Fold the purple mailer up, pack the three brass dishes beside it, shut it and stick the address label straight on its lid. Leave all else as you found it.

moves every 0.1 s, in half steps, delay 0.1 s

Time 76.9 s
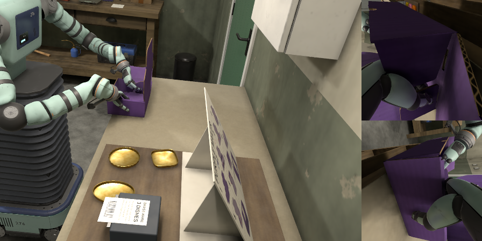C532 R463654511558581505500494600003t513537602i519553604m503553604e384628441 L469658566573568508495494600000t511469605i517459605m503458605e392629642

hold
Ri498485494m500490495
hold
R498498500500500496500t503518491i499490496m500494497
R496498500501500488500t502513494i500493498m501496498
R496502498503498484500t502509497i501496499m501497499
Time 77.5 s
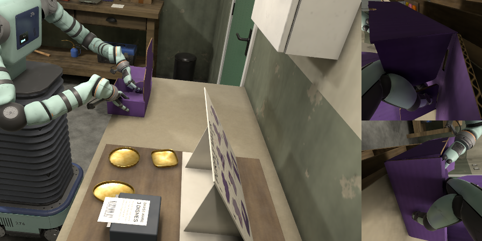C532 R463655511559580505500494600004t513537602i517553604m503553604e383628441 L469658566573568508495494600000t511469605i517459605m503458605e392629642

R498508498503498486500t501506498i500497500
R498510500502498490500t500505499i500498500
R498514500t500504499i500499500
R498518500t500503499m500497499
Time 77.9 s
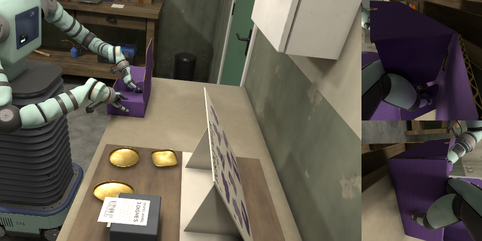C532 R463655511566575507498492600006t513536603i518554605m504554605e380631441 L469658566573568508495494600000t511469604i517459605m503458605e392629642

R498518498t501504498m500499500 L500500500
R498520498t501504498
hold
Rt501503499m500500499
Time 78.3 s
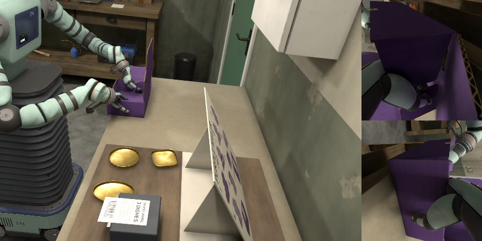C532 R463656512565576507498492600006t512535603i518554605m503554605e380631441 L469658566573568508495494600000t511469604i517459605m503458605e393629642

Ri500500499
hold
Rt501504499m500499500
Ri500499500
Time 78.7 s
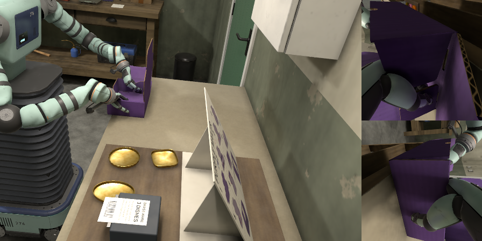C532 R463656512565576507498492600007t512534603i518554604m503554604e380631441 L469658566573568508495494600000t511469604i517459605m503458605e393629642

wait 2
Rt502507498i500497500m500498500 Lt501490496i500506497m501503498
Rt502512496i500494499m500496499 Lt500498500i500501500m500501500
Rt502513495i500494498 Lt500501500i500499500m500499500
Ri499493498m500496499 Lt500501500i500498500m500498500
Rt502513495 Lt500501500i500497500m500497500
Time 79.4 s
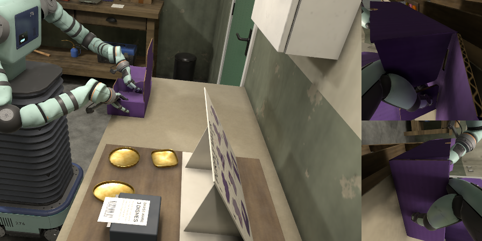C532 R463656512565576507498492600005t512535603i518553604m503553605e380631441 L469658566573568508495494600000t510471605i517458605m503458605e393629642

Lt500502500i500497500m500497500
Rm500496498 Lt501507499i500491500m500490500
Lt502511499i500488500m500488500
Lt503511499i501489500
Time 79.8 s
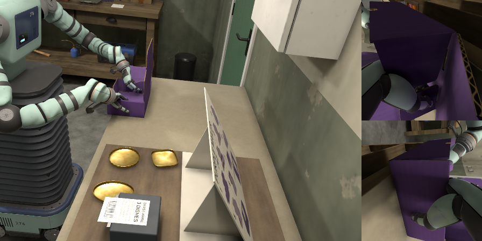C532 R463656512565576507499492600005t512535603i517553604m503553605e380631441 L469658566573568508495494600007t510473605i517454605m503454605e393629642

Lt503508499
hold
Lt501500500
L500492502t500499501
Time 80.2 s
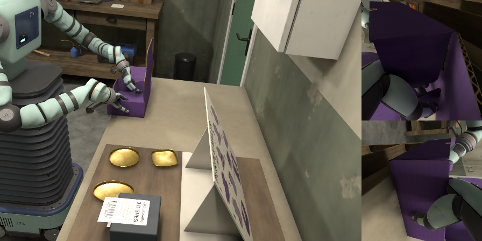C532 R463656512564576507498492600005t512535603i517553604m503553604e380631441 L469658566573568508495494600027t513484603i518444605m503444605e393629642

R500512498 L502474510t500498501
L499450514t499497501
L486426511t499496500
R498512498500498494500 L481414513t499496500
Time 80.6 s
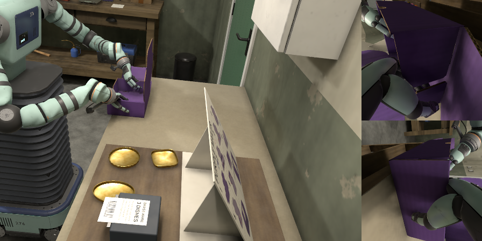C532 R463656512565576507498492600005t512536603i517553604m503553604e380631441 L469652568573568508495494600026t513482604i518443605m503444605e393626645

L483420525
L488432539498500502500t500498500
L492446552492500508500e486454549
L497464566481500519500e473452555
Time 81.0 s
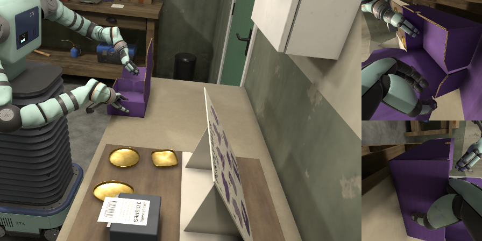C532 R463656512564576508498491600005t512536603i517553605m503553605e380630441 L465634575572569507495496600022t513478604i518443605m503444605e394614656

L502486576467502532500e463450556
L508498582458502540500e460460544
L510504584454500542500e463482528
L508508580454500542500e473506511
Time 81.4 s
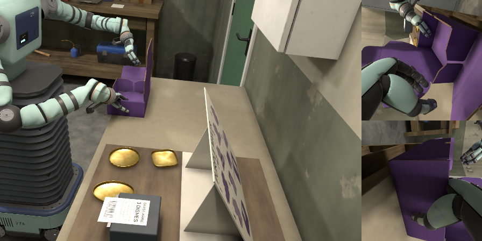C532 R463656512564576508498492600005t512536603i517553605m503553605e380631441 L465632590556582490495516599022t513478604i518443605m503444605e387606664

L506514578454500542500
L505526564458500538500
L504550534465502530500
L500564506477502521500
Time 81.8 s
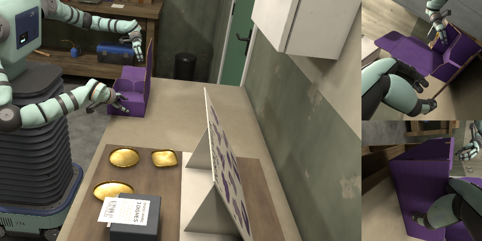C532 R463656512564576508498492600005t512536603i517553605m503553605e380630441 L466636606529587460485546588022t513478604i518443605m503444605e383609665

L500554494490500510500
L497534484
L497508470
L498486460502502500500
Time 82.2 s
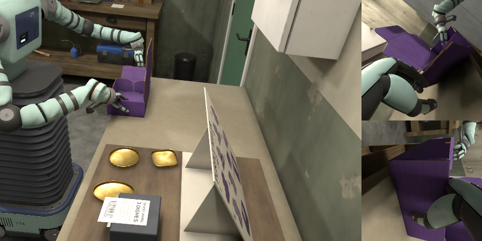C532 R463656512564576508498492600005t512536603i517553605m503553605e380630441 L466647606521584450481553582022t513478604i518443605m503444605e384617660

L500468458504506502500
L500458456506508502500m501500500
L498456450508510502500
L497458444508512502500
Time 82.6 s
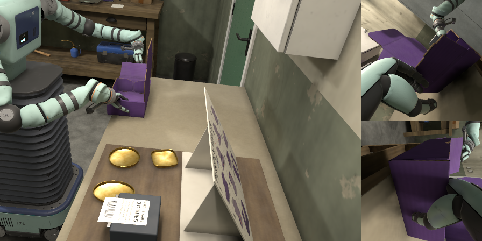C532 R463656512564576508498492600005t512536603i517553605m503553605e380630441 L466642598518586452484551584022t513478604i518443605m503444605e387615659

L499462440508512502500
L499468438508512502500
L499476438508512500500e541482480
L500484448506510500500
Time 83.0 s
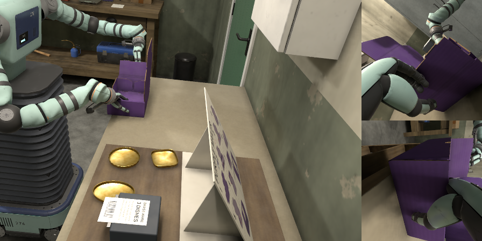C532 R463656512564576508498491600005t512536603i517553605m503554605e380631441 L465634583513589457492544589022t513478604i518443605m504444605e397609656

L499492472
Lm499499500
hold
hold
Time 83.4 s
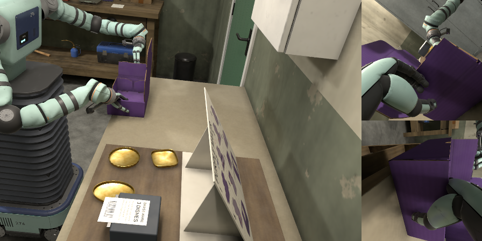C532 R463656512564576508498491600005t512536603i517553605m503554605e380631441 L465633578511590458495543590022t513478604i518443605m504444605e399609654

L492490468506506500500
L485486441514510499500m500498501
L489500438518506501500
L494514448522502501500
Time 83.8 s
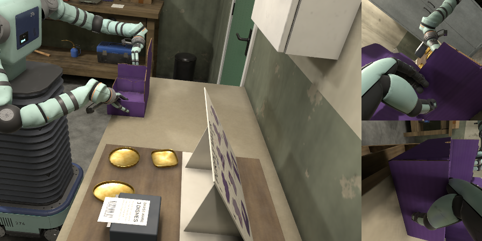C532 R463656512564576508498491600005t512536603i517553605m503554605e380631441 L464632572510592462498538592022t513478604i518443605m503444605e403607652

L496524460532500502500
L499530472542500502500
L499530484550500502500i500499501
L500526496554500501500m500501500
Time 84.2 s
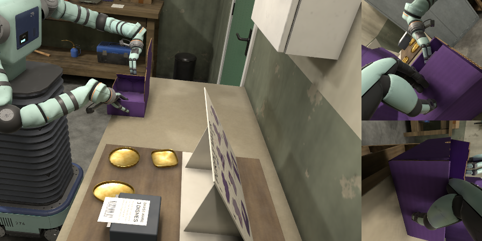C532 R463656512564576508498491600005t512536603i517553605m503554605e380631441 L463637564508599485499515599022t513478604i518445605m503442606e411602646

L502524506544500500500i500499501
L501524512526500499500
L499528516502500500500
L499536516482502497500
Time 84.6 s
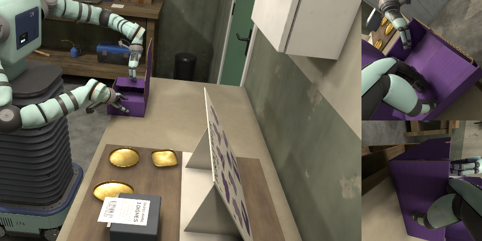C532 R463656512564576508498491600005t512536603i517553605m503554605e380631441 L463643566508598516499484599022t513478604i518443606m503443606e418595640

L501544514475504483500
L500548508477506469500t501499500i500505500m500504500
L498536500486504463500t501493498i500507498m501503499
L494528498496500460500
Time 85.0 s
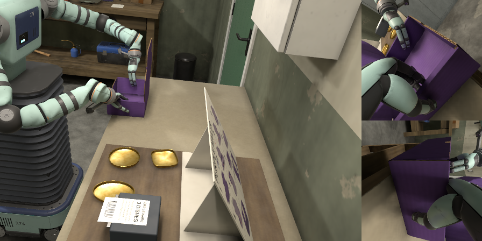C532 R463656512564576508498491600005t512536603i517553605m503554605e380631441 L463651568520598500501500600023t512479604i518442606m503443606e410605645

L492518500500500462500t501492498i500507498m500502499
L494510502500500466500t500493499i500508498m500503499
L496506504499500474500t501492499i500509498
L498504506499500484500i500510498
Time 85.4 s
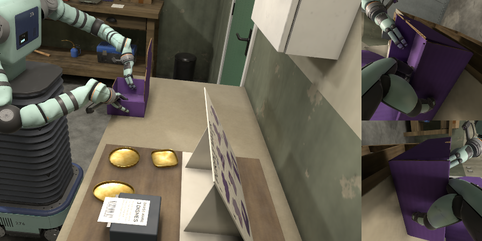C532 R463656512564576508498491600005t512536603i517553605m503554605e380631441 L463654567546589498501501600018t512475603i517444605m503445605e402612649

L500504506502500492500t502491498m500504499
Lt502490497i500512497
L502502504t502490497i500513496m500505498
Lt502489496i500514496
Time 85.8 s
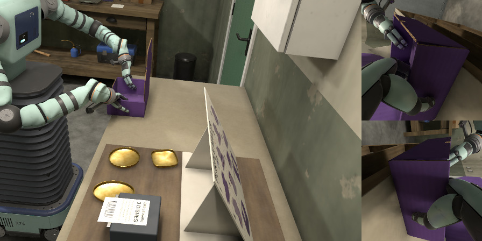C532 R463656512564576508498491600005t512536603i517553605m503554605e380631441 L463654567553585498501501600017t512474604i518443606m503445605e400614650

L500502506t502488496i499515496m500506498
Lt502487495
Lt502486495i499516495
hold
L502500504t503484495i500518494m501507497
L502498504
Lt503482494i500519494m501508497
L500498504t503481493i500519493
hold
Lt502479492i499520493m500508497
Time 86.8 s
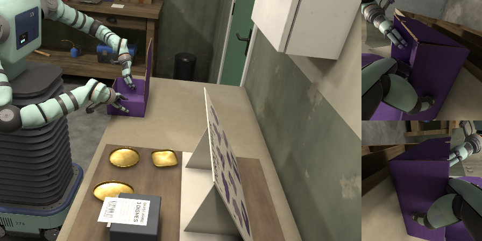C532 R463656512564576508498491600005t512536603i517553605m503554605e380631441 L463654567553585498501501600016t513473604i518444606m504445605e400613650

L502498504t502478491
Lt502477490i498521492m500508497
hold
Lt502476489i498523491m500509496
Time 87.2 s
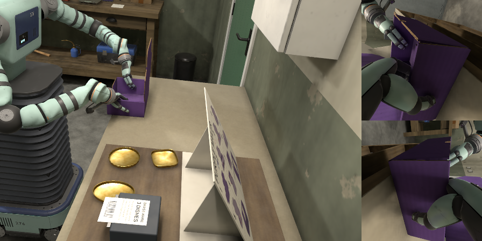C532 R463656512564576508498491600005t512536603i517553605m503554605e380631441 L463653567553585498501501600015t514473604i518444606m504446605e400613651

Lt502475488
L502496504
Lt504474487i504524490m501510495
hold
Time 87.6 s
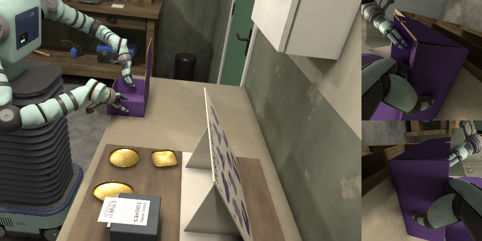C532 R463656512564576508498491600005t512536603i517553605m503554605e380631441 L463653568553585498502501600014t512472603i513445605m503446605e400613651

hold
Lt503475488i504520492m500507498
Lt503475488m500506499
Li503516493m500506498
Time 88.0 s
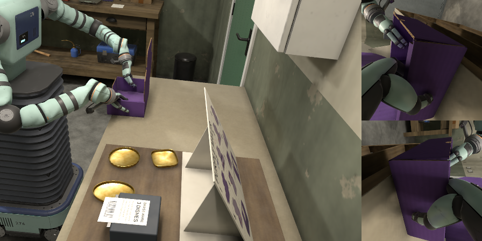C532 R463656512564576508498491600005t512536603i517553605m503554605e380631441 L463653568553585498501501600004t513468602i514452603m504451602e400613651

Lt503475488i503518493m500507498
hold
L498500498496504492500t502481492i502514495m500505498
L498506500491510476500t501486495i502510496m500504499
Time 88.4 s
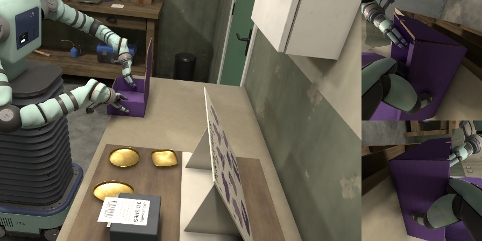C532 R463656512564576508498491600005t512536603i517553605m503554605e380631441 L463653568553585498501501600004t512468602i515452604m503451603e400613651

L498512500489510473500t501489496i502507497m500502499
L498514500493508480500t500492497i502505498m500501499
L498516498498504490500t500494498i501504499
L500516498t501495499i500503499
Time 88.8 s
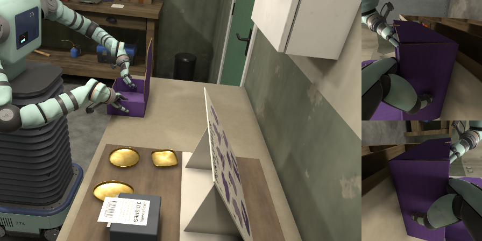C532 R463656512565576508498492600005t512536603i517553605m503554605e380631441 L463655568565575489509507599005t511469603i518452604m503451604e394617653

L502518498t503496499i500502499m501501500
L502518500i500501499m501500500
L502518500t503495499i500502499m500498501
hold
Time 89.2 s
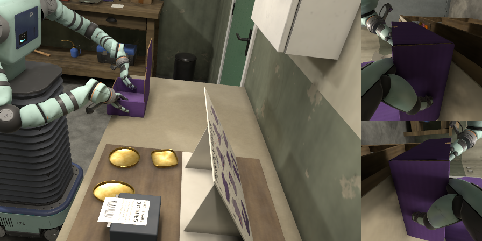C532 R463656512565576508498492600005t512536603i517553605m503554605e380631441 L463656568566574488509508599006t510471603i518452604m504451603e394618653

Lt503496499
Li499501500
hold
hold
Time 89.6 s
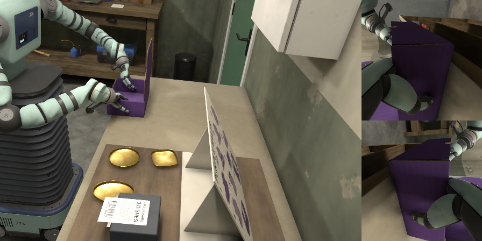C532 R463656512564576508498492600005t512536603i517553605m503554605e381631441 L463656568565575489509508599008t511471603i518452604m503450604e394618653

R502504498 L502506502t502491498i500504499m500502500
R504498500 L504498502t503487495i500507497m500503499
R512498499 L514498499i500508497
R524498499500500494500 L528500499498502496500t502487495i500509497m500503499
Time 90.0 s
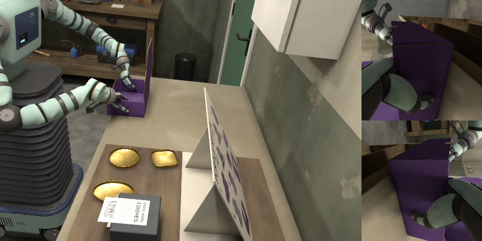C532 R464656512565576507498492600005t513536603i517553605m503554605e381630441 L464656568565575489509507599005t512470603i517453604m503451604e395617653

R536500498500502494500 L540500498
R546500498e523500523 L548500500500504498500
R548500498500502496500 L552500498i499508497
R546500498 L550500498500502498500t501486496
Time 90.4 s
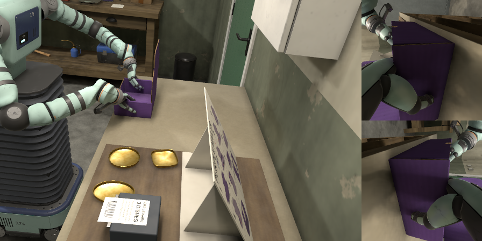C532 R472656511566575507499492600005t513536603i517553605m503554605e385630444 L473656568565575487510508599005t512470603i518453605m503452604e400614650

R534500498 L536500498500502498500
R520500499500502496500t500509496i500495498m500497499 L522500499500502498500t501489497i499506498
R508500500t500503499i500498500m500499500 L510500500t500497499i500502499m500501500
R502500500t500499500i500501500m500501500 Lt500501499i501500500m500499500
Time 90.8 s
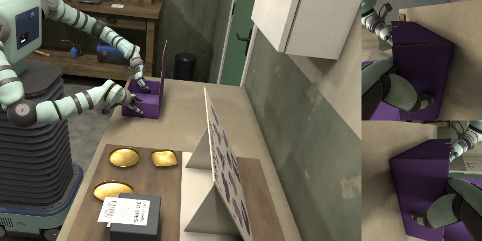C532 R478656511566575505500492600005t513535603i517553605m503554605e390628447 L480656567565574487511507599005t512470604i518453605m503452604e405612646

Rt500499500i500502500m500502500 Lt500502500i501499500
Rt500498500i500502500m500502500 Lt500502500i500498500m500498500
Rt500498500i500503500m500503500 Lt500502500i500497500m500497500
Rt499492500i500506500m500506500 Lt500506500i500492500m500493500
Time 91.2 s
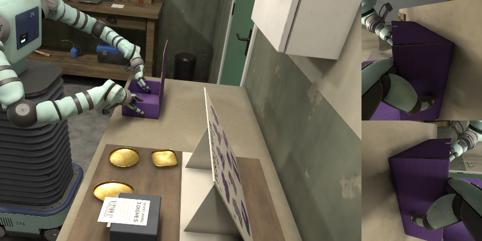C532 R479655511567574505500492600010t514533604i517555605m503556605e390628447 L481656567566574487511508599009t512473604i518451605m503450604e405612646

Rt499487500i500507500m500506500 Lt500508500i500491500m500491500
Ri500505500m500504500 Li500492500m500492501
Rt500491500i500501500m501500500
Ri500498500m500499500 Li499497501
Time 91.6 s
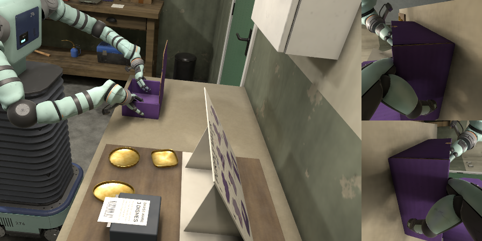C532 R479655511567574506500492600027t512522604i517562605m503561605e390628447 L481656567566574487512508599025t512480604i518442605m503442604e405612646

hold
Rt500499501
hold
hold
R488472505 L494472502t501500501
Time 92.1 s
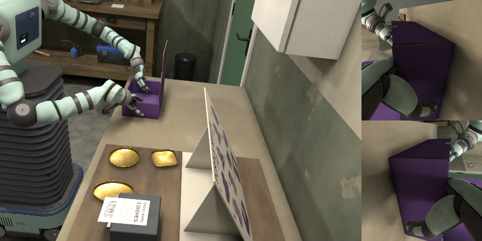C532 R479655511567574506500492600029t513519605i517560605m503560605e390628447 L481656567566574487512508599028t512481604i517440606m503441605e405612646

R478440507 L486442503
R470420505 L476422503
R466418502 L466416508498498500500t500503500i500498499m500497500
R470440497 L453428530486478507500t500508500i500492500m500491501
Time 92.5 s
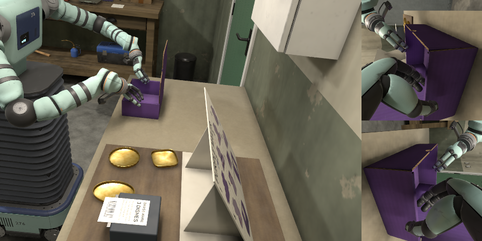C532 R474643512567574505500493600028t513519605i517560605m503560605e390625443 L477643568566574487511508599028t513481605i517440606m503440605e405607650

R474468491 L447446559475458513500t500514500i500487500m500486501
R471482479 L458466582471450515500m500489500
R468486465t500497500i500503501m500502501e473494471 L473480597471448515500e416512548
R470494455502502504500t500491500i500509501m500508501e467496470 L483488603469448518500e416512540
